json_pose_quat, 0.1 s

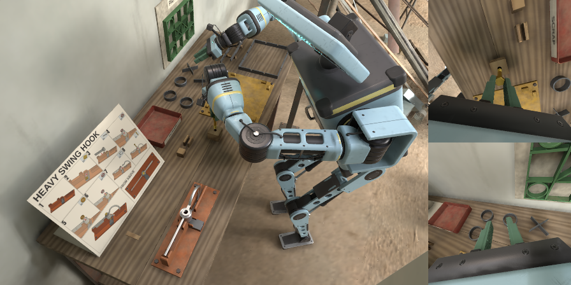R 513 -440 168, 81 -7 -58, -8 -100 0, 30. L 475 -101 125, -1 0 -100, 50 -86 -1, 18. Base. Camera 604 755 1001, -9 -63 -77, -99 14 1
{"right": {"position": [0.513, -0.440, 0.168], "rotation": [0.019, 0.888, -0.037, 0.458], "gripper": 0.030}, "left": {"position": [0.475, -0.101, 0.125], "rotation": [0.002, -0.965, -0.261, 0.004], "gripper": 0.018}, "base": [0.000, 0.000, 0.000]}

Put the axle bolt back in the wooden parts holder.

{"right": {"position": [0.514, -0.440, 0.168]}, "left": {"position": [0.474, -0.101, 0.116], "gripper": 0.000}}
